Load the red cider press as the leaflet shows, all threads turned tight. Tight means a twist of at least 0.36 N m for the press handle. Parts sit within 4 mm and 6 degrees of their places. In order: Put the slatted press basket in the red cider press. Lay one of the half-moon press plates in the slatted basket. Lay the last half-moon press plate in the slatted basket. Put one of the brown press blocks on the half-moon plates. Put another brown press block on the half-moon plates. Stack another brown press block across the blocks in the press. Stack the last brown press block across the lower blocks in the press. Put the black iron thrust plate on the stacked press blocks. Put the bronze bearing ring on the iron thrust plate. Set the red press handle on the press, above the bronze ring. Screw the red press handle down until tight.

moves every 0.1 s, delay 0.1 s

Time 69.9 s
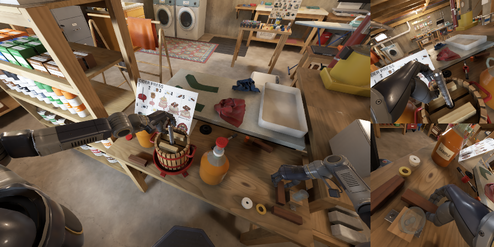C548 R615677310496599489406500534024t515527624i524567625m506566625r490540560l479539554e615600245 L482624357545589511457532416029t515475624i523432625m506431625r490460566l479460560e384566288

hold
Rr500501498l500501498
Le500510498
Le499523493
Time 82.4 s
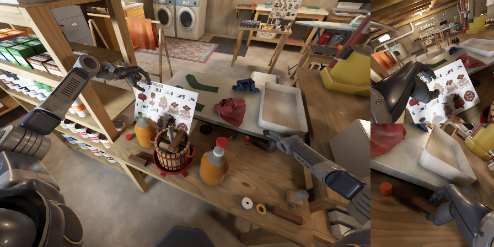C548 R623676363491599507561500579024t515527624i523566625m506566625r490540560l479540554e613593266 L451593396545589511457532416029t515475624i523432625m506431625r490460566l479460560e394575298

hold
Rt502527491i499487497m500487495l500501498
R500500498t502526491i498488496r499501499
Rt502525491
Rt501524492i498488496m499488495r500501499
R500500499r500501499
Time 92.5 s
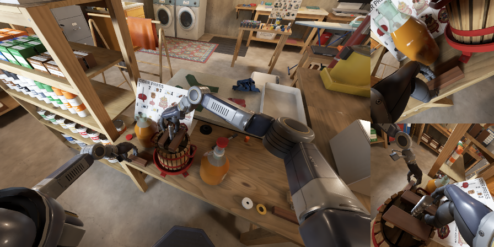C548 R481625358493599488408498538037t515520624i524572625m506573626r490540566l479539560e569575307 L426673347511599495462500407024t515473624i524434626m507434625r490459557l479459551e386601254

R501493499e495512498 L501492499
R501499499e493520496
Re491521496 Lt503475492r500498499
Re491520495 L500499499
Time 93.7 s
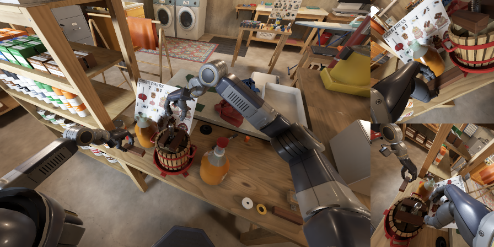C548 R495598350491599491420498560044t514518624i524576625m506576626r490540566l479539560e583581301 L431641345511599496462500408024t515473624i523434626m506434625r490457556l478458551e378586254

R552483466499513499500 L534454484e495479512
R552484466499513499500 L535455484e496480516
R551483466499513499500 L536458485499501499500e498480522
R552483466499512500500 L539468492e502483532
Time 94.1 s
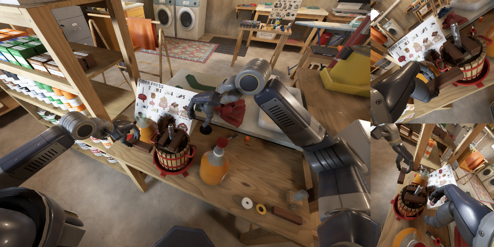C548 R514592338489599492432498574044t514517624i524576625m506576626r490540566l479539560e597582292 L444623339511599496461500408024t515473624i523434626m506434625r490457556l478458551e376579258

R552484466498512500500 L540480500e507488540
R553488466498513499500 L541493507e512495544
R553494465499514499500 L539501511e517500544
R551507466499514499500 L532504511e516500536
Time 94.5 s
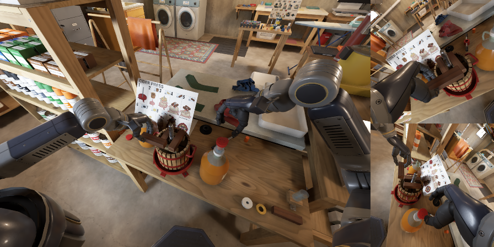C548 R537585323488599494449499586044t514517624i524576625m506576626r490540566l479539560e611583277 L461614338511599495460500408024t515473624i523434626m506434625r490457556l478458551e379573274

R548521467498514499500 L524504508
R543533470498514500500 L513502504501500500500
R539541473499513500500e490545434 L504500500
R536544475499513499500e478545433 L500499499
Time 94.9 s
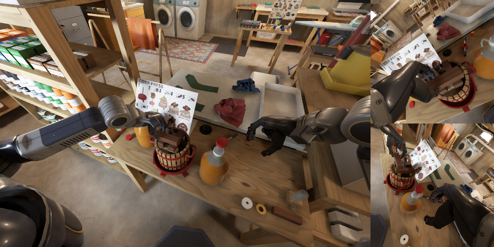C548 R557593310487599495469500595044t514517624i524576625m506576626r490540566l479539560e616596251 L472616342511599495460500408024t515473624i523434626m506434625r490457556l478458551e384574286

R536544475499513499500e464545435
R536544475499513499500e450543440
R535543476499512499500e439540451
R529535481500510499500e433539480
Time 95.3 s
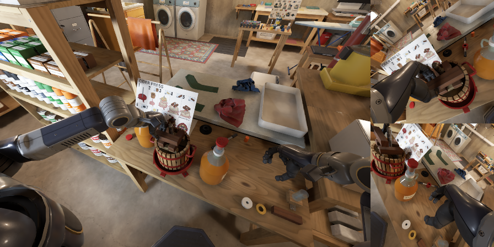C548 R574613299487599497489501599044t514517624i524576625m506576626r490540566l479539560e600617223 L472616342511599495460500408024t515473624i523434626m506434625r490457556l478458551e385574286

R523526486500508499500e430538513
R519522488499507499500e433530528
R517522488499507499500e441518528
R523528484499508499500e442511528
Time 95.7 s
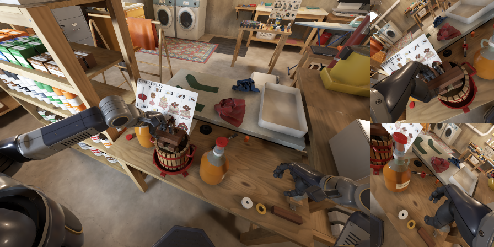C548 R585626293487599499502501600044t514517624i524576625m506576626r490540566l479539560e569632223 L472616343511599495460500408024t515473624i523434626m506434625r490457556l478458551e385574287

R532538478499511500500
R536544475499513500500
R537546474499513499500
R536545475499513499500e485498504
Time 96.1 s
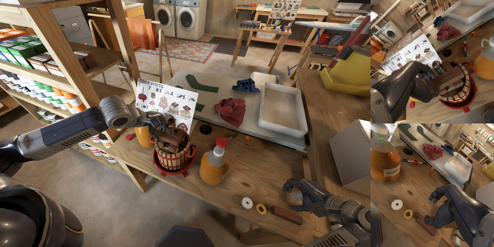C548 R599644283486599500520502598044t514517624i524576625m506576626r490540566l479539560e544635236 L472616343511599495460500408024t515473624i523434626m506434625r490457556l478458551e385574286

R536543477499513499500e496499498
R532538479499511499500e500500497
R523526484499508499500
R513512492500504499500
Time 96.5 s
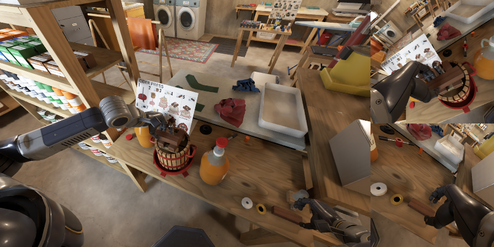C548 R611660275486599501535504594044t514517624i524576625m506576626r490540566l479539560e542635235 L472616342511599495460500408024t515473624i523434626m506434625r490457556l478458551e385574286

R505504497
hold
R500499500
hold
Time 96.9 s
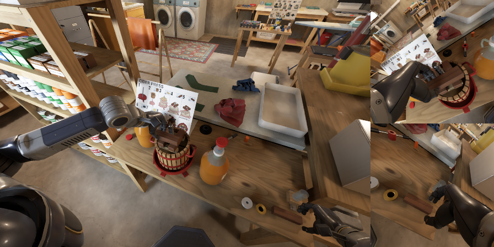C548 R614664273487599502538504592044t514517624i524576625m506576626r490540566l479539560e543635235 L472616343511599495460500408024t515473624i523434626m506434625r490457556l478458551e385574286

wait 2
R500500500 L499499499
hold
R500500500
hold
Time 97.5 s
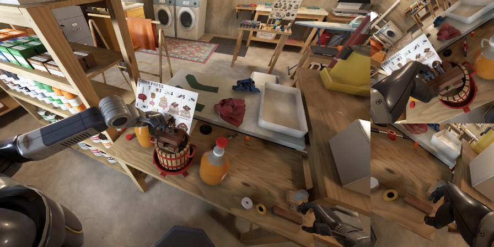C548 R615664273487599502538504592044t514517624i524576625m506576626r490540566l479539560e543635235 L472616343511599495460500408024t515473624i523434626m506434625r490457556l478458551e385574286

hold
L502507502501501499500
L503515505502502497500
L502515504
L501510501
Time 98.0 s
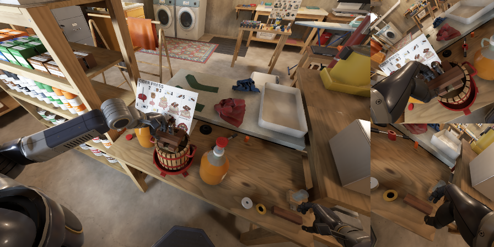C548 R615664273487599502538504592044t514517624i524576625m506576626r490540566l479539560e543635235 L473620344514599496458502409024t515473624i523434626m506434625r490457556l478458551e385578285

L501505499
Lt502481494i499510497m499509496
Lt501493499i500503499m500503499
L500500499t500501500i500499500m500499500
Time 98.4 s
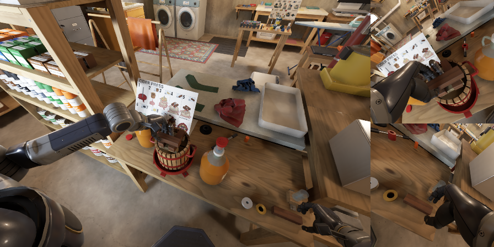C548 R615664273487599502538504592044t514517624i524576625m506576626r490540566l479539560e543635236 L473622345514599497458503409025t515473624i524433626m506433625r490457556l478458551e385579285

Lt500502500i500498500m500498500
Lt500503500i500497500m500497500
Lt500504500i500496500m500496500
Lt500505500i500496500m500496500r500502504l500501504
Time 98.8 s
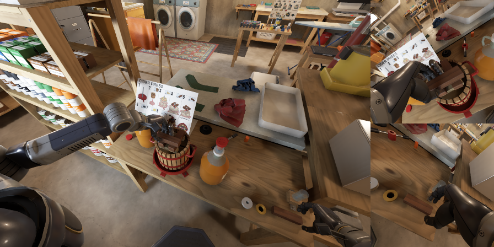C548 R615664273487599502538504592044t514517624i524576625m506576626r490540566l479539560e543635235 L473622344514599497458503409032t515477624i524430626m506430625r490457556l478458551e385579285

Lt500503500l500501503
Lr500502507l501502506
Lr500500504l500500503
Lr500500504l500500503
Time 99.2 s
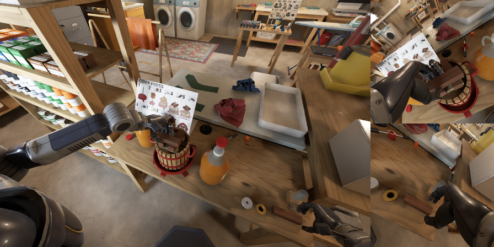C548 R615664273487599502538504592044t514517624i524576625m506576626r490540566l479539560e543635235 L473622345514599497458503409038t515480624i524427626m506427625r490459562l479460556e385579285

Lr500500502l500500502
Lr500500502
Lt500499500r500500502
Ll501500501
R500501500t501501500i499499500m500499499 Lr500501501
R502508503t501506500i499497500m500497499 Lr500501501
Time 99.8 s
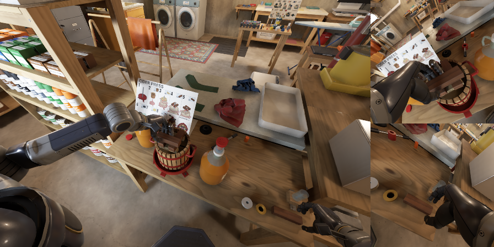C548 R615664273487599502538504592044t514517624i524576625m506576626r490540566l479539560e543635235 L473622345514599497458503409037t515479624i524427626m506427625r490459565l479460559e385579285

R504516505500501500500t500502500m500498500 Ll500501501
R505519505t500505500i500497500m500497500r500500499
R503520504t500501500r499500500
R502518501500500500500t500504500i500497500
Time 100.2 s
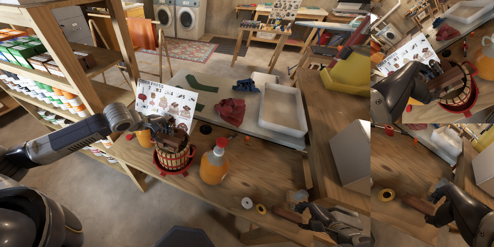C548 R616672276487599502539504592035t515522624i523573625m506572625r490540566l479539560e543635235 L473622345514599497458503409037t515479624i524427626m506427625r490460566l479461560e385579285

R500515499t500499500i500499500m501500500r500500501
R500508499t500499500
hold
hold
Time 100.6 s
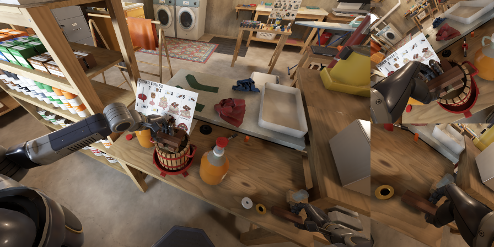C548 R616676276487599502539504592035t515522624i523572625m507572625r490540566l478539560e542635235 L473622345514599497458503409037t515479624i524427626m506427625r490460566l479461560e385579285

Rt500503500i500496500m499496500
R500500499t500509500i500495500m499490500
Rt500504500i500495500m500495500
Rt500501500i500495500
Rt500506499i500497499m500497499r500500499
Rt502518495i499492498m499491497r500500497l501501498
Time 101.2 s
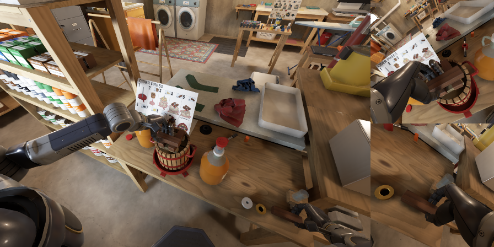C548 R616676276487599502539504592028t515525625i524567626m507567626r490540566l478539560e542635235 L473622345514599497458503409037t515479624i524427626m506427625r490460566l479461560e385579285

Rt503529490i498487496m499486495
Rt503531488i498486495m499485494r500500497l501500497
Ri498484495m500485494r500500497l500500498
Rt503530489r500500497l500500498
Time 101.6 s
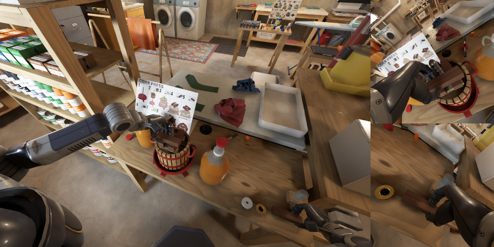C548 R616676276487599502539504592024t515527624i523567625m506566625r490540563l479539557e542635235 L473622345514599497458503409037t515479624i524427626m506427625r490460566l479461560e385579285

R500501499r500500497l500500498
Rm499484494r500500497l501501498
hold
Rt503529489i499485495m499485494r500501497l500501498
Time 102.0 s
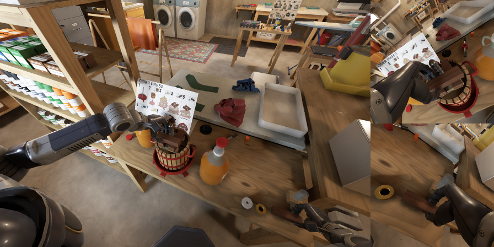C548 R616676276487599502539504592024t515527624i523566625m507566625r490540559l479540554e542635235 L473622345514599497458503409037t515479624i524427626m506427625r490460566l479461560e385579285

Rt503528490i499486496l500500498
R500498499 L500497499
R500486499t502527490m499486494r499501499l500501498 L498485499
R500471500 L493473499
R500458499t502526491i498487496r499501499 L478468497e488480486
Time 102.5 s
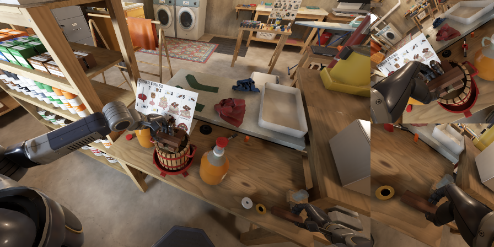C548 R616674276487599502539504592024t516527624i524566625m507566625r490541557l479541552e542635235 L473619345514599497459503409037t515479624i524427626m506427625r490460566l479461560e385578285

R499451500r500502499 L461469495e481481470
R494448508 L450470493
R487449519 L446471493
R479459532 L445472494
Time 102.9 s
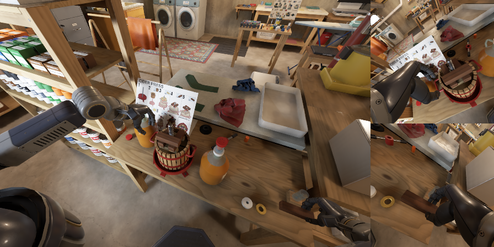C548 R615653278487599502539504592024t516527624i524566625m507566625r490543556l478542551e548635235 L457606343514599497459503409037t515479624i524427626m506427625r490460566l479461560e378571274

R472471542 L449474494e491494465
R469476546 L460479494
R470476546 L473486496
R470476546 L487493498
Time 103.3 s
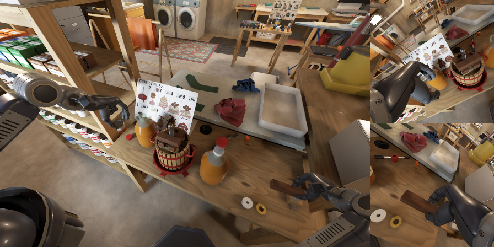C548 R604639295487599501539504592024t516527624i524566625m507566625r490543556l478542551e556635234 L436595341514599497458503409037t515479624i524427626m506427625r490460566l479461560e374569259

R470476545 L497497499
R470476545
R469476546
R469476546
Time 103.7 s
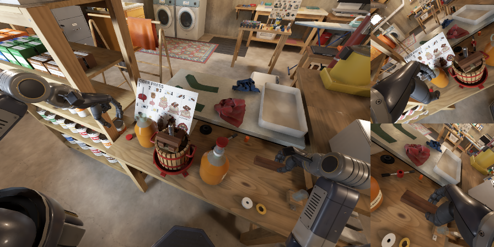C548 R591628315487599501539504592024t516527624i524566625m507566625r490543556l478542551e570633241 L432593341514599497458503409037t515479624i524427626m506427625r490460566l479461560e374569257

R469476545e530479543
R467477544501501501500e522476545
R465478542
R458481536
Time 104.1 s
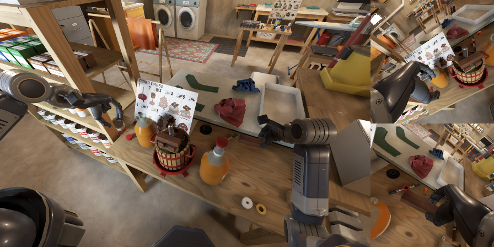C548 R576618336487599501540504592024t516527624i524566625m507566625r490543556l478542551e583624260 L433593340514599497458503409037t515479624i524427626m506427625r490460566l479461560e374569257

R451485529
R446491521
R443496514 L500499498
R442498509e478489525
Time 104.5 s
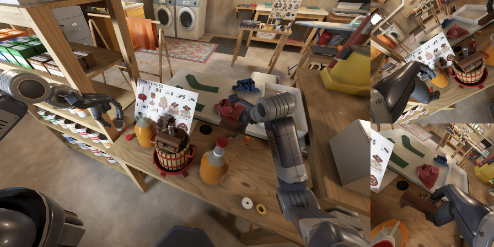C548 R552612350487599501540504592024t516527624i524566625m507566625r490543556l478542551e578615280 L433593340514599497458503409037t515479624i524427626m506427625r490460566l479461560e374569256

R441499507e476488524
R441499507e472488523
R441500506e469487521
R445501503
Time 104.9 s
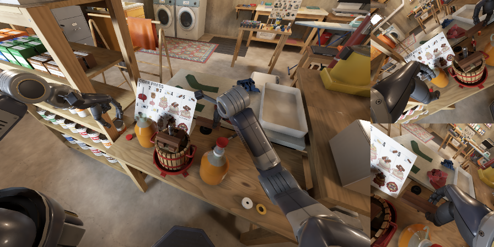C548 R526611354487599502540504592024t516527624i524566625m507566625r490543556l478542551e566609291 L433593340514599497458503409037t515479624i524427626m506427625r490460566l479461560e374569256

R450503500
R455505496
R460506493
R467505493
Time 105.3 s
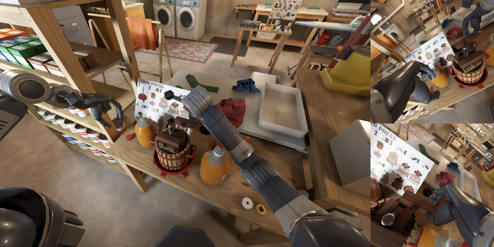C548 R506613354487599502540504592024t516527624i524566625m507566625r490543556l478542551e556607294 L433593340514599497458503409037t515479624i524427626m506427625r490460566l479461560e374569256

R475504494
R487502497
hold
hold
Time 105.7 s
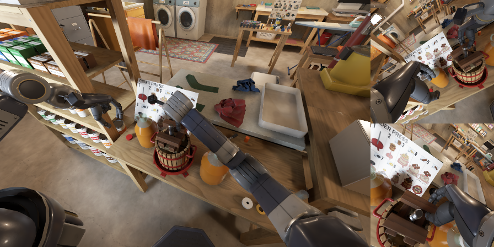C548 R495615353487599502540504592024t516527624i524566625m507566625r490543556l478542551e549606295 L433593340514599497458503409037t515479624i524427626m506427625r490460566l479461560e375569256

R502499498
hold
hold
R501499498
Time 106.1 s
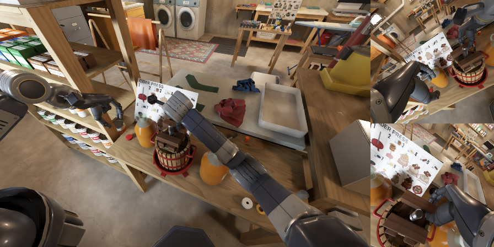C548 R495615353487599502540504592024t516527624i524566625m507566625r490543556l478542551e549606295 L433593340514599497458503409037t515479624i524427626m506427625r490460566l479461560e374569256

hold
Rt503526491m499487495
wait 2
R501504496502500501500
R501509494504499501500
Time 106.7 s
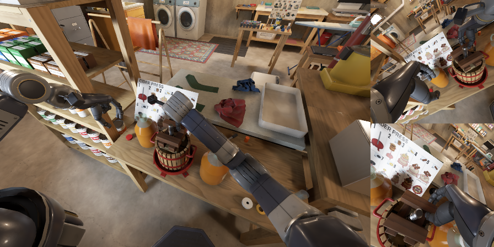C548 R495616352486599502540503592024t516527624i524566625m507566625r490543556l478542551e549606295 L433593340514599497458503409037t515479624i524427626m506427625r490460566l479461560e374569256

R501510494504499501500e508509494
R500508496
R501507497501500500500
R501506498
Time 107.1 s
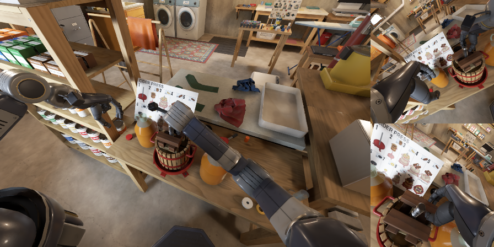C548 R494620351485599506539500592024t516527624i524566625m507566625r490543556l478542551e552609292 L433593340514599497458503409037t515479624i524427626m506427625r490460566l479461560e374569257

hold
R501501499t502520494i498490497m499490496
R501500499t501507499i499497499m500496499
Rt500499500i500501500m500501500
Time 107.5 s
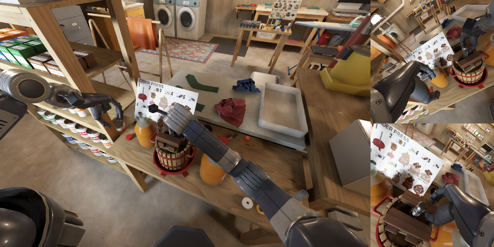C548 R495621351486599507539499592025t516527624i524567625m507566625r490543556l478542551e552610291 L433593340514599497458503409037t515479624i524427626m506427625r490460566l479461560e374569257

Rt500498500i501502500m500502500
Rt500497500i500503500m500503500
Rt500496500i500504500m500504500
Rt499495500i500504500m500505500r500498504l500499504
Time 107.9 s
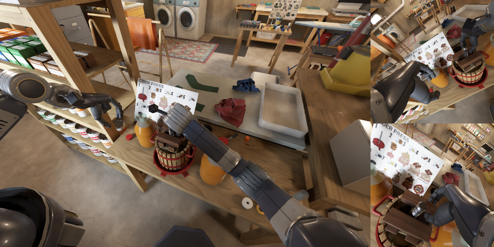C548 R495621351486599507539500592031t516524624i524570626m507569625r490543556l478542551e552610291 L433593340514599497458503409037t515479624i524427626m506427625r490460566l479461560e374569257

Rt499497500m500503500r500499504l500499503
Rt499499500i500501500m499501500r500498507l501498506
Rl500500503
Rr500500504l500500503
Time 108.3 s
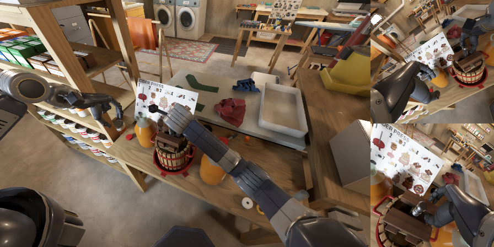C548 R495621351486599507539499592038t515520624i524573626m506573625r490540563l479540556e552610291 L433593340514599497458503409037t515479624i524427626m506427625r490460566l479461560e374569257

Rr500500502l500500502
Rr500500502
hold
Rr500500501l500500501
R501497499
R502488498
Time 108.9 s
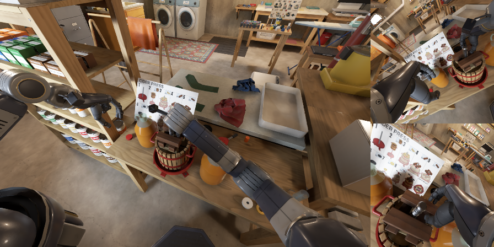C548 R495621351486599507539499592037t515520624i524573626m506573625r490541565l478540559e552610291 L433593340514599497458503409037t515479624i524427626m506427625r490460566l479461560e374569257

R504476498l501499501
R509467499
R514462500
R519459501
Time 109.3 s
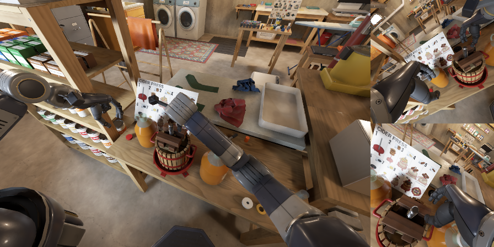C548 R497610351485599507539499592037t515520624i524573626m506573625r490541566l479539560e551607294 L433593340514599497458503409037t515479624i524427626m506427625r490460566l479461560e374569257

R520460501e506479514
R517468501e506482511
R512478500e504488507
R506489499
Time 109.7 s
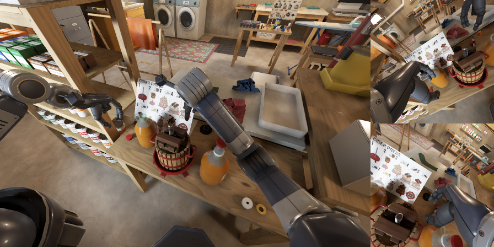C548 R504595352485599507539499592037t515520624i524573626m506573625r490540566l479539560e553599300 L433593340514599497458503409037t515479624i524427626m506427625r490460566l479461560e374569256

R502496499
hold
hold
B501499500
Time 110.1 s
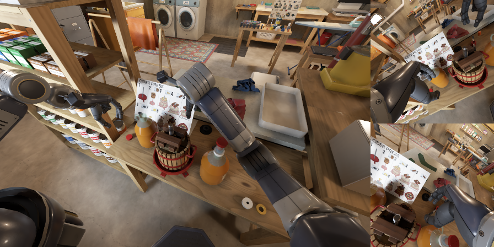C548 R505593352486599507539499592037t515520624i524573626m506573625r490540566l479539560e554597301 L433593340514599497458503409037t515479624i524427626m506427625r490460566l479461560e374569256

B507494500
B518485501
B530475501
B538468500
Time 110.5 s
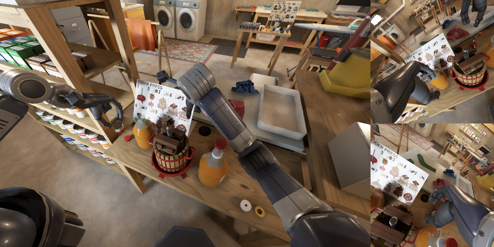C547 R506593353486599507539499592037t515520624i524573626m506573625r490540566l479539560e554597301 L434593341514599497459503409037t515479624i524427626m506427625r490460566l479461560e375569258

B539466500
B535470500
B526478500
B513489501
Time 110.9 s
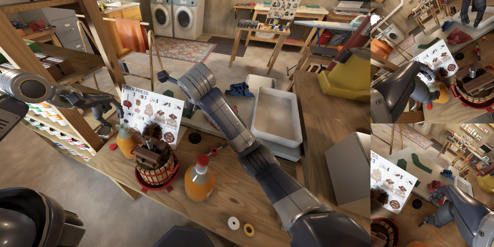C548 R505594351485599506539500592037t515521624i524573626m506573625r490541566l479539560e550597297 L432593340513599496458502409037t515479624i524427626m506427625r490460566l479461560e371568254

hold
hold
hold
hold
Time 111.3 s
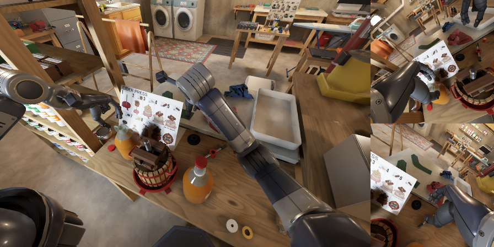C548 R505593351486599507539499592037t515520624i524573626m506573625r490540566l479539560e554597302 L433593340514599497459503409037t515479624i524427626m506427625r490460566l479461560e375569256

hold
R505501501500500501500
R501499498
hold
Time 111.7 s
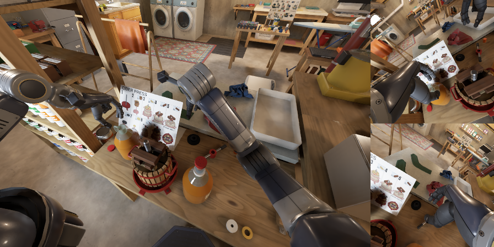C548 R505593352485599507539500592037t515520624i524573626m506573625r490540566l479539560e553597300 L433593340514599496458502409037t515479624i524427626m506427625r490460566l479461560e374569256

hold
R501502500m500501500 L498499500
R503513505500497499500t500491500i499509500m500509500 L488499505
R505526511499493499500t500488500i499512500m500512500 L474499510
